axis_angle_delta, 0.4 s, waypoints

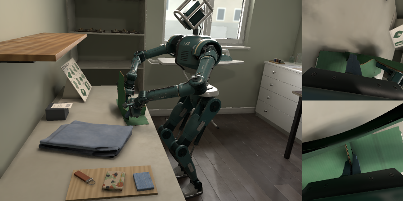R 502 -81 17, 23 -4 -97, -18 -98 -1, 2. L 549 184 37, 31 -59 -74, -3 -79 61, 0. Base. Camera 856 1467 600, -32 -89 -33, -95 32 4

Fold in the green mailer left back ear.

right position: -0.5 -0.1 -1.7; rotation: -0.07 0.98 0.17 1.6; gripper: 0.0
left position: -4.5 -3.8 -0.4; rotation: 0.95 -0.28 0.12 12.7
base: 0.0 0.0 0.0
